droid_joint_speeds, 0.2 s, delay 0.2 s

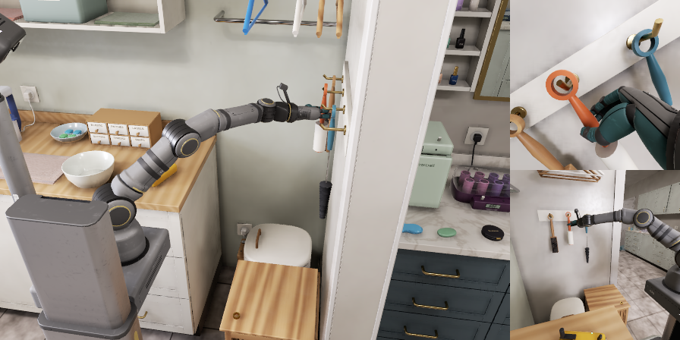R joints 53 47 18 51 86 -29 -12, 540 -554 1235, 84 -50 -22, -51 -86 -1, 16, tips 13 24 104, 18 51 105, 3 52 105. Torso joints 595. Camera -797 -532 1812, 84 13 -53, 16 -99 0

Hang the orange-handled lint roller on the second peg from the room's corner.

[0.03, 0.30, 0.13, -0.48, 0.22, 0.02, -0.43, 0.99, 0.000, 0.000, 0.000, 0.000, 0.000, 0.000, 0.000, 0.000, 0.000, 0.000]
